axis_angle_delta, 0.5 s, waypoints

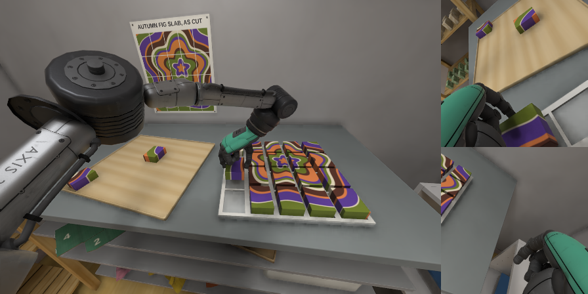R 450 -380 225, 0 1 -100, 100 0 0, 40, tips 15 9 124, 15 84 125, 6 44 74, -9 40 66, -21 39 60. L 563 124 81, 0 0 -100, 20 -98 0, 33, tips 15 -14 124, 15 -79 125, 7 -45 63, -10 -42 56, -22 -42 51. Base. Head 18 21. Camera 178 29 393, 80 29 -53, 30 -95 -6

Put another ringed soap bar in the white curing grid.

right position: 0.0 0.0 0.0; rotation: -0.94 0.28 -0.20 0.2; gripper: 4.0; thumb: 0.0 0.0 0.0; index: 0.0 0.0 0.0; middle: 0.0 0.0 0.0; ring: 0.0 0.0 -0.1; little: 0.0 0.0 0.0
left position: 0.1 0.2 -3.2; gripper: 1.8; thumb: 0.2 -1.6 -0.2; index: 0.1 1.5 -0.2; middle: 0.0 0.0 0.0; ring: 0.0 0.0 0.0; little: 0.1 0.1 0.1
base: 0.1 0.0 0.0
